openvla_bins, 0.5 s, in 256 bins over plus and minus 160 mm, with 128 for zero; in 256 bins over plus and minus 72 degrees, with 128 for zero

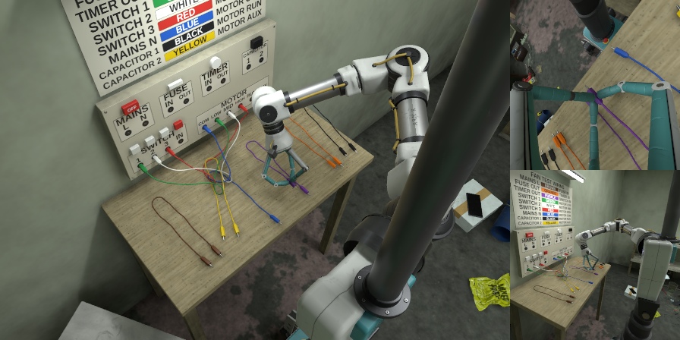R 118 56 1191, 30 84 45, -68 -14 72, 7, tips 0 -6 164, 11 5 167, -11 4 168. Base. Camera 1036, 1 -60 -80

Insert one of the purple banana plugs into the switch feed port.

75 105 113 122 51 96 0 128 129 127 126 127 127 131 127 126 128 128 128
